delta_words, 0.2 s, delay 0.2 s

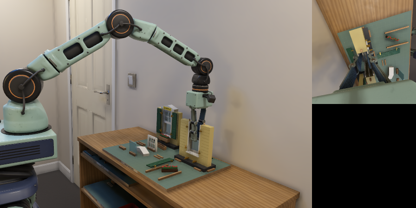R 177 321 1044, -1 100 0, -79 0 -61, 18. Base. Camera 451, 1 18 98, 100 -3 0

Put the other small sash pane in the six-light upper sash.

R left 15 up 70 near 9 tipaway 2 tipright 4 open 4 B500500500
